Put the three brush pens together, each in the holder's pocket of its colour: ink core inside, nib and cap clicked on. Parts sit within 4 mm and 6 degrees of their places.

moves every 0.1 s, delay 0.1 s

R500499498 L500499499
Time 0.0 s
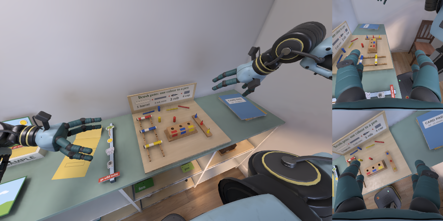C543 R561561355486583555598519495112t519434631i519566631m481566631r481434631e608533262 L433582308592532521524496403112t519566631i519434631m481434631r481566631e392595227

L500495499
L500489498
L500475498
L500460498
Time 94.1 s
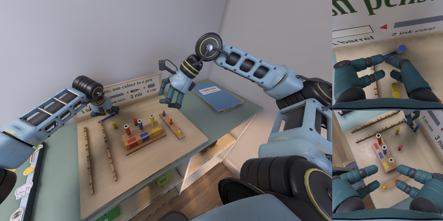C541 R501564335443582494491500600033t519476609i519525609m481524609r481476609e599545312 L428598360482588544593500537000t502500631i519486608m481487609r481513609e416556263

L497491502501497500500m500501497r500499497
L495492506503493501500i500501499
L492498509506488502500t499499501i500501499
L492506510507487503500
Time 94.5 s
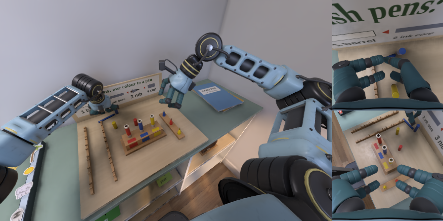C541 R501564335443582495491500600033t519476609i519525609m481524609r481476609e599545312 L427596361481588544592500540000t502499631i519486606m481487606r481513606e417555263

L492511509506489503500t499500501
L495511505
L497507502
L498503500
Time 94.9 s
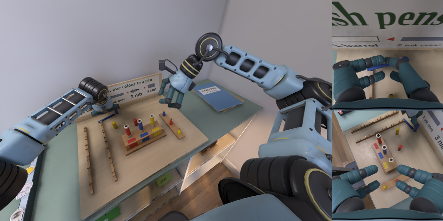C541 R501564335443582495491500600033t519476609i519525609m481524609r481476609e599545312 L425599365473584546586500550000t501499632i519487606m481488605r481512606e420556265

hold
hold
hold
L496507497
L493514495
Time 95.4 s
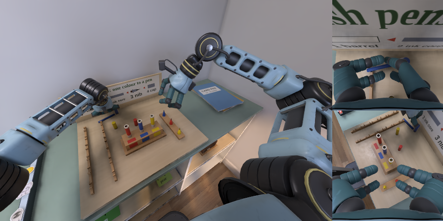C541 R501564335443582494491500600033t519476609i519525609m481524609r481476609e599545312 L424600365472584547586500551000t501499632i519487606m481488605r481512606e420557265

L491519494500499500500
L493519495
L496515497
L499510498
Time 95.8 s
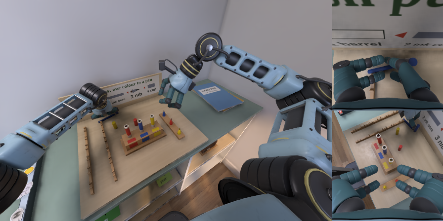C541 R500564335443582494491500600033t519476609i519525609m481524609r481476609e599545312 L422605364472584547586500552000t501499632i519487606m481488605r481512606e419559264

L501505497
L503503495
L506501492
L508500489
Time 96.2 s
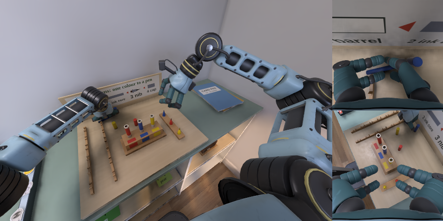C541 R501564335443582494491500600033t519476609i519525609m481524609r481476609e599545312 L422607364472584547586500552000t501499632i519487606m481488605r481512606e418560263

L510499487
L511499487
L511500487
L512500487e495506496
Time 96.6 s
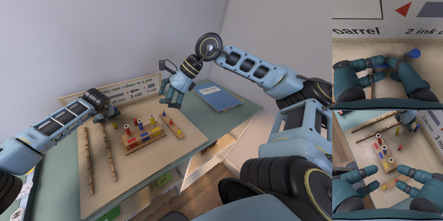C541 R501564335443582494491500600033t519476609i519525609m481524609r481476609e599545312 L425607361472584547586500552000t501499632i519487606m481488605r481512606e416561262

L512500487
L511499487
L510499488
L509499490
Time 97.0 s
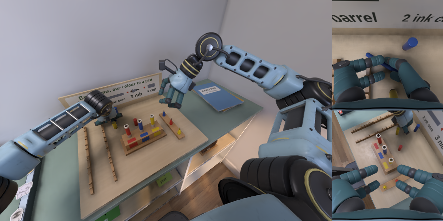C541 R501564335443582494491500600033t519476609i519525609m481524609r481476609e599545312 L428608357472584547586500552000t501499632i519487606m481488605r481512606e414562261

L507499492
hold
L501495497
L499491498
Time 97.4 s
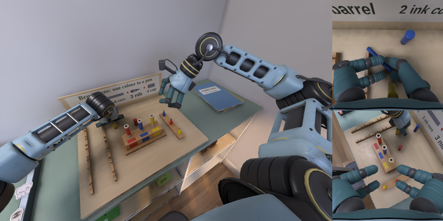C541 R501563335443582494491500600033t519476609i519525609m481524609r481476609e599545312 L431607355472584547586500552000t501499632i519487606m481488605r481512606e413562260

L500483498
L500477498
L501473498
L500474498
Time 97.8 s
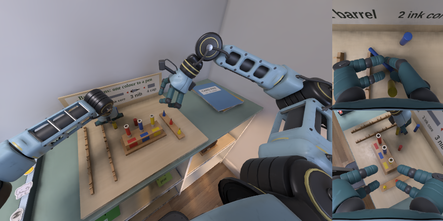C541 R501563335443582494491500600033t519476609i519525609m481524609r481476609e599545312 L431603354472584547586500552000t501499632i519487606m481488605r481512606e412560260

L500480498
L500487499
hold
hold
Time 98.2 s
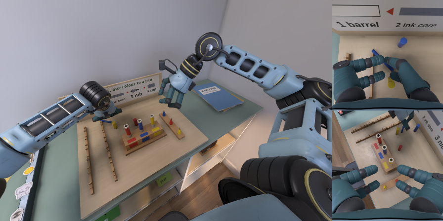C541 R501563335443582494491500600033t519476609i519525609m481524609r481476609e599545312 L431597354472584547586500552000t501499632i519487606m481488605r481512606e412557260

hold
hold
Lt501504501i500499503m500498503r500502503
Lt505520505i500488515m500488515r500512515
Lt510541505i500469525m500468525r500532525
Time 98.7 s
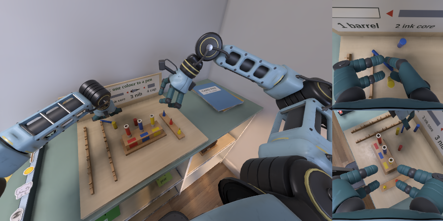C541 R501563335443582494491500600033t519476609i519525609m481524609r481476609e599545312 L431596354472584546586500552000t501502633i519486607m481487607r481513607e412557260

Lt514554500i500456523m500456523r500544523
Lt511546495i500461513m500461513r500539513
Lt506530492i500472502m500472502r500528502
Lt504514495
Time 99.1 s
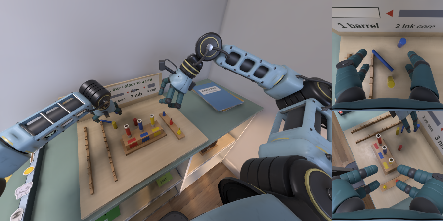C541 R501563335443582494491500600033t519476609i519525609m481524609r481476609e599545312 L431596354472584546586500552097t515557635i519444633m481444632r481556633e412557260

Lt503505498m500493499
hold
L501496496t501499500i500499500m500499500r500501500
L504490491500501500500m500501500
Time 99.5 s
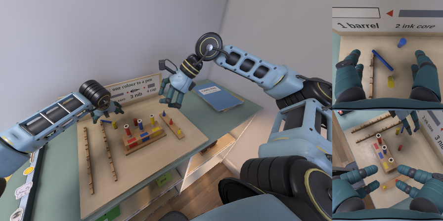C541 R501563335443582494491500600033t519476609i519525609m481524609r481476609e599545312 L431596354472584546586500552112t518566631i519435631m481434631r481565631e412557260

L509480483499505500500
L516469472497511500500i500501500r500499500
L522460463495519500500
L527455455493527499500
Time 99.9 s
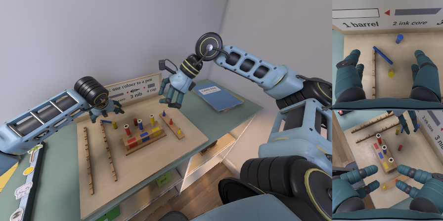C541 R501564335443582494491500600033t519476609i519525609m481524609r481476609e599545312 L434590349475585547589501546112t518565631i519435631m481435631r481565631e410555259

R496500499 L529455452492535499500
R489502501 L531457450492540499500
R477507504500502499500 L531460449493543499500
R462512508500504499500 L532462448495544499500
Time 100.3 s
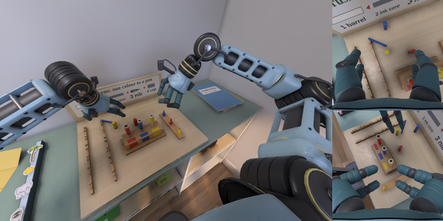C541 R499564335443582494491500600033t519476609i519525609m481524609r481476609e598544313 L444577335492588547599503512112t518565631i519435631m481435631r481565631e403550253

R448518511500506498500e462486526 L532463447497543498500
R437524514500507498500e451484529 L533465445499539498500
R431527515501508498500 L532468447500532498500
R428530516501509498500 L529472452500524498500
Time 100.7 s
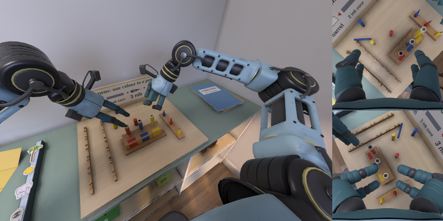C541 R483570339445583497496501600033t519476609i519525609m481524609r481476609e588541320 L455565319513589543595501468112t518565631i519435631m481435631r481565631e398548247

R427531516501510498500 L525478460500516499500
R427533516501510498500 L518484471
R427533516501510499500 L512489480500505499500
R428534516501510499500 L507493488
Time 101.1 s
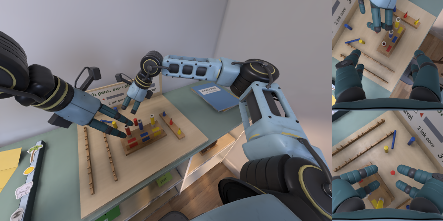C541 R464578344447585501505502600033t519476609i519525609m481524609r481476609e568538328 L462559308521589541588501453112t518565631i519435631m481435631r481565631e396546245

R430535515502510499500e425506502
R433536514502510499500e427508496
R440535513502509499500e433513492
R450533511501508500500
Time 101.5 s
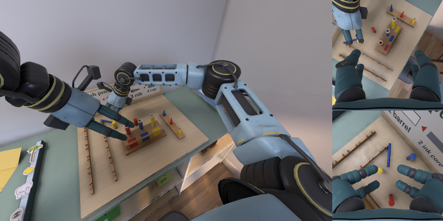C541 R439591350450586507516501599033t519476609i519525609m481524609r481476609e545539330 L464557305522589540587500451112t518565631i519435631m481435631r481565631e396545245

R463528508501506500500
R476522505
R487515502
R495509501
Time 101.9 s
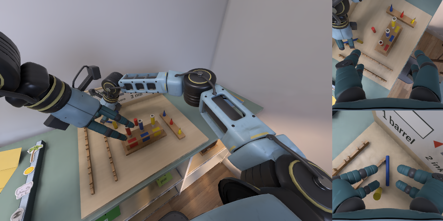C541 R428599353451587510522501598033t519476609i519525609m481524609r481476609e529544327 L464557305523589540587500451112t518565631i519435631m481435631r481565631e397545245

R498505500501501500500
hold
hold
hold
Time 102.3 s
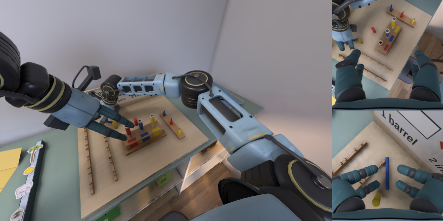C541 R427601354451587511523500597033t519476609i519525609m481524609r481476609e527545327 L464557305523589540587500451112t518565631i519435631m481435631r481565631e396545245

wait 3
R502499499
L502500500
R502499500
hold
hold
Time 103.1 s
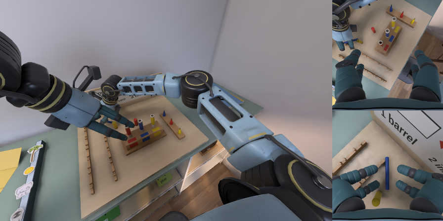C541 R427601354451587512523500597033t519476609i519525609m481524609r481476609e527545327 L464558305523589540587500451112t518565631i519435631m481435631r481565631e397545245

R501499499
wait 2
R501506498t500505500i500495500m500495500r500505500
R500512498
R500518498t500505500i500495500m500495500r500505500
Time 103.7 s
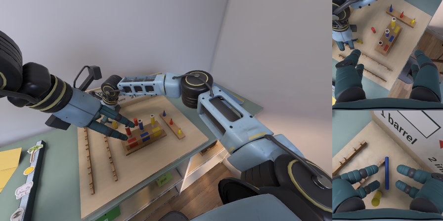C541 R427602354451587512523500597029t519478609i519523609m481522609r481478609e527545327 L464558305523589540587500451112t518565631i519435631m481435631r481565631e397545245

R500519498t500505500i500495500m500495500r500505500
R501516498t500505500i500495500m500495500r500505500
R501511498t500505500i500495500m500495500r500505500
Rt500505500i500495500m500495500r500505500
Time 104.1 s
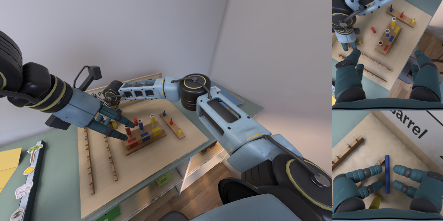C541 R427607353451587512523500597018t519483609i519518609m481517609r481483609e527548327 L464558305523589540587500451112t518565631i519435631m481435631r481565631e397545245

R501503499t500505500i500495500m500495500r500505500
Rt500505500i500495500m500495500r500505500
Rt500505500i500495500m500495500r500505500
Rt500505500i500495500m500495500r500505500
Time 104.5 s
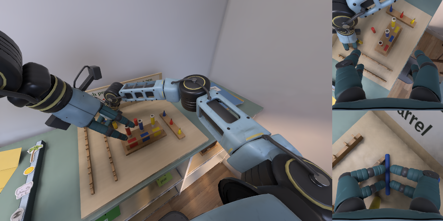C541 R427609353451587512523500597005t519490609i519511609m481511609r481489609e527549327 L464558305523589540587500451112t518565631i519435631m481435631r481565631e397545245

Rt500505500i500495500m500495500r500505500
Ri500495500m500495500r500505500
Rt500500499i500499498m500498498r500502498
Rt500500498
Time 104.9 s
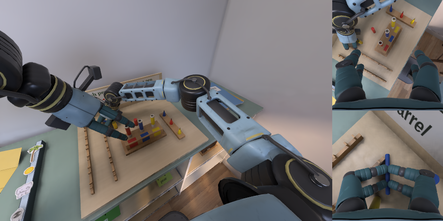C541 R427609353451587512523500597000t519494610i519507610m481508611r481492611e527549327 L464558305523589540587500451112t518565631i519435631m481435631r481565631e397545245

Ri500499498r500502497
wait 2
R501497499
R501494499i500499499
R501487499
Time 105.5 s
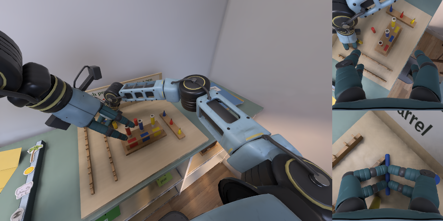C541 R427609353451587512523500597000t519494608i519507608m481508609r481492609e527549327 L464558305523589540587500451112t518565631i519435631m481435631r481565631e397545245

R501480500499501501500
R503469504492508503500
R507460509485516506500
R512455513476525508500
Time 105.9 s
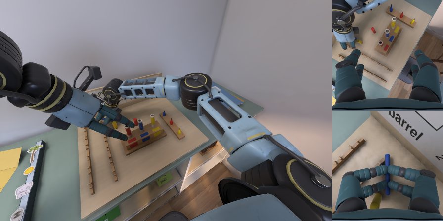C541 R427604354451586511525502597000t519494608i519507608m481508609r481492609e528547327 L464558305523589540587500451112t518565631i519435631m481435631r481565631e397545245

R517454515469531510500 L501499499
R522456514464534510500
R526459511462535509500
R529462506460535507500
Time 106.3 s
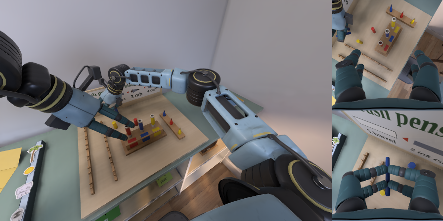C541 R430592357446584503547527584000t519494608i519507608m481508609r481492609e533544329 L464558305523589540587500451112t518565631i519435631m481435631r481565631e397545245

R532466501459534505500e531494505
R535469496458533503500
R537473491457532502500
R539476486456531500500
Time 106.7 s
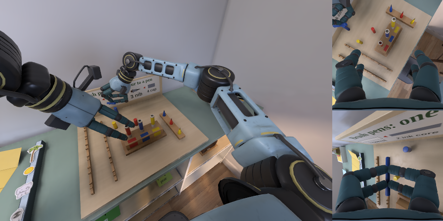C541 R439580359438578491568560543000t519494608i519507608m481508609r481492609e543542330 L464557305523589540587500451112t518565631i519435631m481435631r481565631e397545245

R541479480456530498500
R543482475455529496500
R544484471455527495500
R545487466455525494500
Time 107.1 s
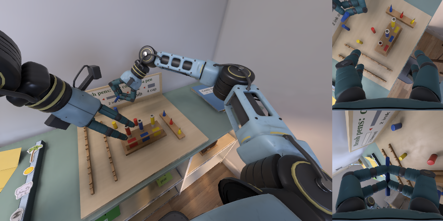C541 R451572355432570478573567487000t519494608i519507608m481508609r481492609e558542331 L464557305523589540587500451112t518565631i519435631m481435631r481565631e396545245

R545489463456523493500
R545493460457521492500e550503485
R543496460460519491500e547504483
R537500463464516491500
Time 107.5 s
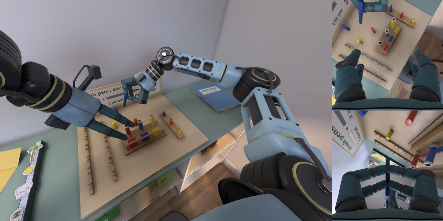C541 R466567343427559466564541435000t519494608i519507608m481508609r481492609e574544327 L464557305523589540587500451112t518565631i519435631m481435631r481565631e396545245

R530503468470512492500
R521506475477508494500
R514508482484505495500
R508508489490503497500
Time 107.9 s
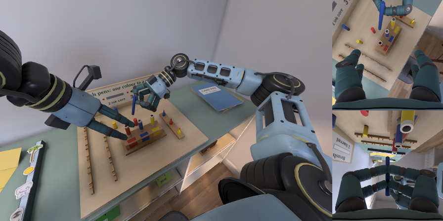C541 R476567334425552459554512417000t519494608i519507608m481508609r481492609e586545322 L464557305523589540587500451112t518565631i519435631m481435631r481565631e396545245

R504506494
R502504496
R501502497499500500500
hold
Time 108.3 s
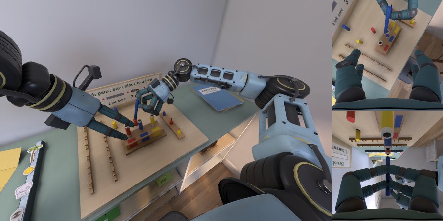C541 R479569331425550456551501414000t519494608i519507608m481508609r481492609e588547321 L464557305523589540587500451112t518565631i519435631m481435631r481565631e396545245

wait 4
R499500499
hold
hold
hold
L499500499499500501500
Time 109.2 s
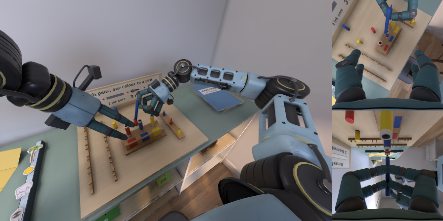C541 R479570331425549455551500414000t519494608i519507608m481508609r481492609e588547321 L464557305523589540587500451112t518565631i519435631m481435631r481565631e396545245

hold
hold
L499500498
hold
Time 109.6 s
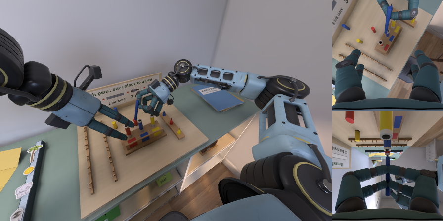C541 R479570331425549455551500414000t519494608i519507608m481508609r481492609e588547321 L464557305522589539587500451112t518565631i519435631m481435631r481565631e397545245

hold
L500500499
L500500499
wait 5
L499499498
hold
hold
hold
R500498499505500492500
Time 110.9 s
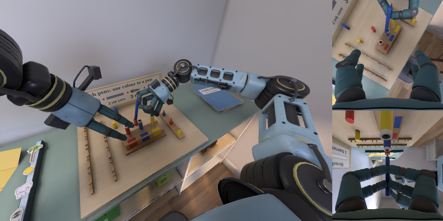C541 R479570331425549456551500414000t519494608i519507608m481508609r481492609e588547321 L463558305522589539587500451112t518565631i519435631m481435631r481565631e396545245

R501497500509500485500
R501497500510500482500
R501498500509501485500
R501499500506500490500
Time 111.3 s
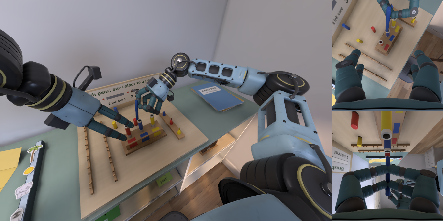C541 R479570331433562460552500414000t519494608i519507608m481508609r481492609e586544322 L463558305522589539587500451112t518565631i519435631m481435631r481565631e396545245

R501499500504500494500
hold
hold
hold
